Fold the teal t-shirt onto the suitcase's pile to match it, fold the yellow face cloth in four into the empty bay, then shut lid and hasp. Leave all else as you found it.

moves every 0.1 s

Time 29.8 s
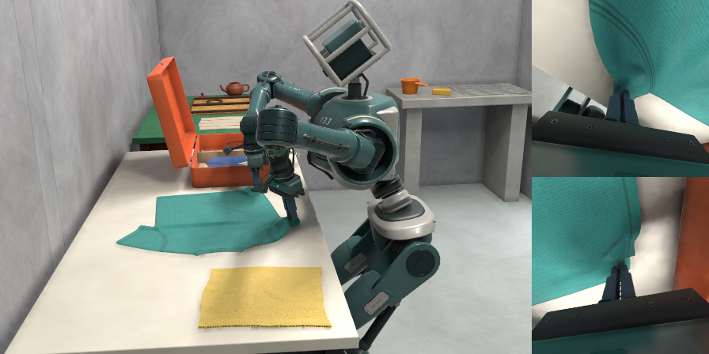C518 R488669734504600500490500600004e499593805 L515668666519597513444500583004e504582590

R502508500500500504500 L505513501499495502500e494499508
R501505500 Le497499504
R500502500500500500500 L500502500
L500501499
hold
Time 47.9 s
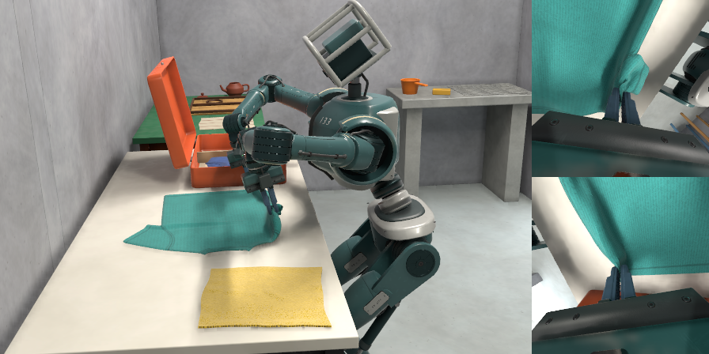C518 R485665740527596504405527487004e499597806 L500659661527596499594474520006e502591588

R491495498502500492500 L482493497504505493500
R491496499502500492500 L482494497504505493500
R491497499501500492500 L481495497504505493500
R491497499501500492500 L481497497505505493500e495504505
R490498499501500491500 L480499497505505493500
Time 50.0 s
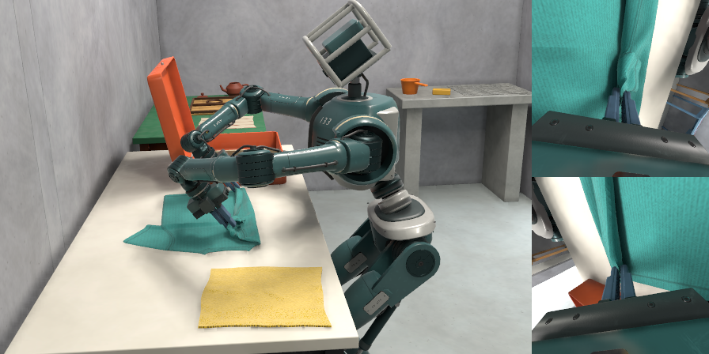C518 R471668739561579508422561489004e484603788 L472668657558581508581443490006e491607599

R499499500499500506511 L499499500499499505511
R497499500499500509500 L498499500498499508500
R497499500499500511506 L497499500497498510512
R496500499498500512500 L496500499497498511500
R495501499498500512500 L496501499497498511500
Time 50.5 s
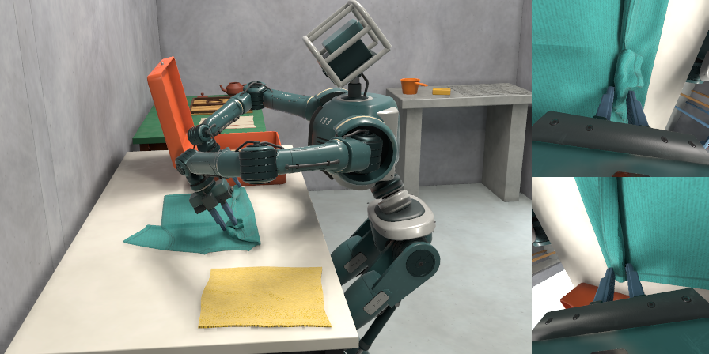C518 R469668738546589506412546488021e488600793 L470668657544590506590456495023e493604596

R495501500498500512500 L495501499498498511500
R495501500498500512500 L493501499498499511500e504489496
R494501499498500511500 L493501500498499510500e504491496
R494502499499500509503 L493501500498499509503e503494497
R495501499499500507500 L495501499499499507500
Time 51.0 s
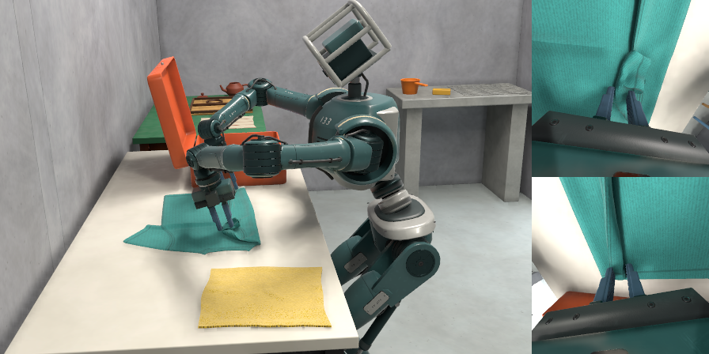C518 R466669738526596504404527487024e491598798 L467669657525597504597475498026e495600594

R496500500499500506500 L496500499499499505500
hold
L499500500
L500500500500500500500
hold
L500500500
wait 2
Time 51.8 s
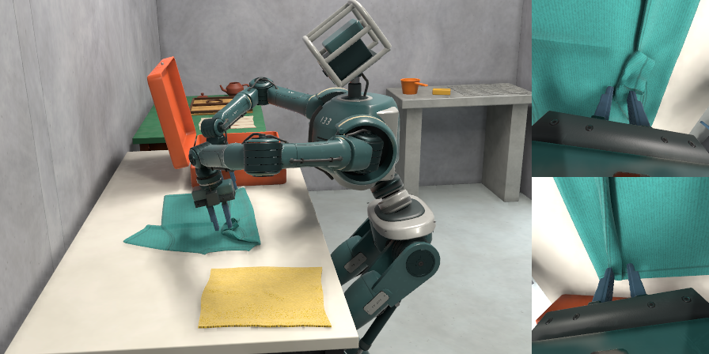C518 R465669738521598503403521487024e492597799 L466669657521598503598479500026e496599593

hold
R499502499499500503500 L499501500499500503500
R498504499499500506500e503496503 L497503501499499505500
R497504500499500508500 L495503501499499507500
R495503500499501510500 L493503500498499508500
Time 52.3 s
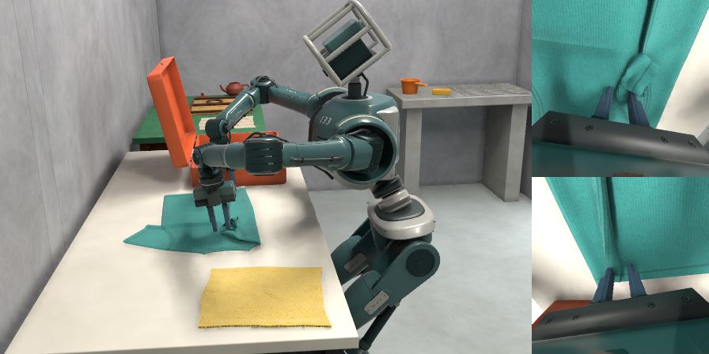C518 R464670738512599502402512487024e493596800 L464670657512599502599488501026e496598593

R494502500499500508500 L492501500498499506500
R493500499499500505500 L491500500499499505500
R491500499499500503500 L489500499500499504500
R490500499500500503500 L488500498500499504500
R489500498500500503500 L487500499499499504500
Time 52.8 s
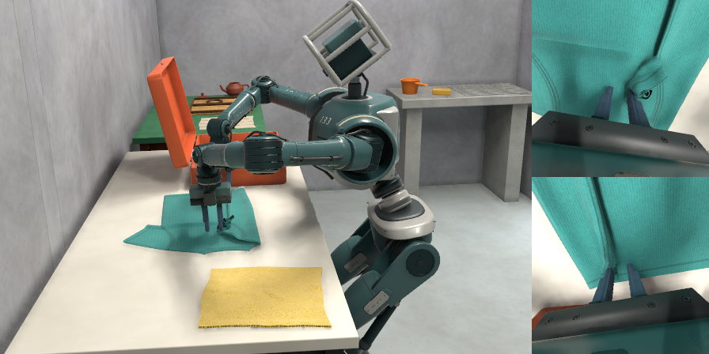C518 R459670737503600501401503487024e494597801 L458670657503600500600497503026e496598593

R489500498499500503500 L487500499499500503500
R491500498 L489500499500500502500
R493500499500500502500 L491500499500500502500
hold
R499500500
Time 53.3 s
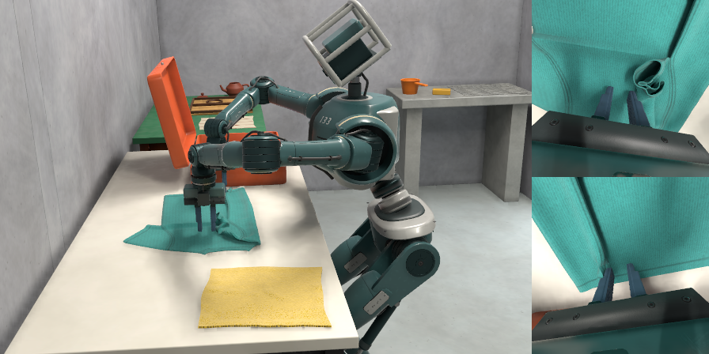C518 R456670737499600500401499487024e493597800 L454670656500600500600500503026e495598595

L500500500
hold
hold
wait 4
L500499500500500500497
R498500500 L500495500500503500500
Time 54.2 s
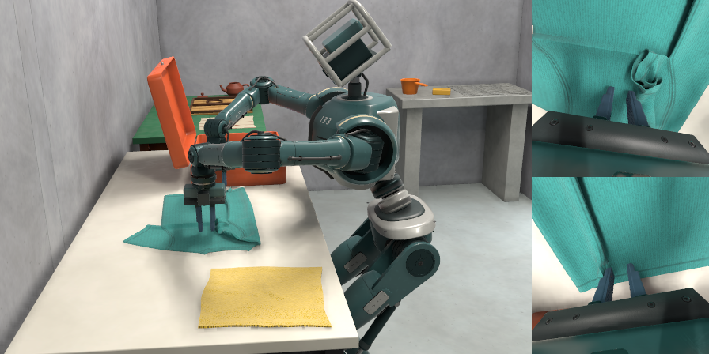C518 R456670737499600500401499487024e493597800 L454669656500600500600500502023e495598595

R495500500 L501489501500507500497
R493500499500500499500 L502485502500511500500
R492500499 L503484502500514501497
R492500499 L504489504500515500500
R492500499 L507494506500515500500
